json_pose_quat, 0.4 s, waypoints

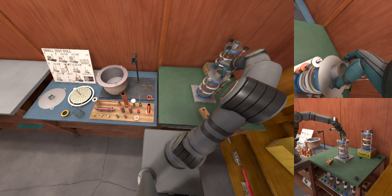R 504 -258 234, 10 -16 -98, 97 22 6, 71, tips 12 -3 104, 17 80 106, 4 80 106. Base. Camera 9 162 667, 54 3 -84, 6 -100 0
{"arm": {"position": [0.504, -0.258, 0.234], "rotation": [0.089, 0.623, 0.777, -0.033], "gripper": 0.071, "thumb": [0.012, -0.003, 0.104], "index": [0.017, 0.080, 0.106], "middle": [0.004, 0.080, 0.106]}, "base": [0.000, 0.000, 0.000]}

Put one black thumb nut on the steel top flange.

{"arm": {"position": [0.504, -0.258, 0.245], "index": [0.017, 0.081, 0.106], "middle": [0.003, 0.081, 0.106]}}
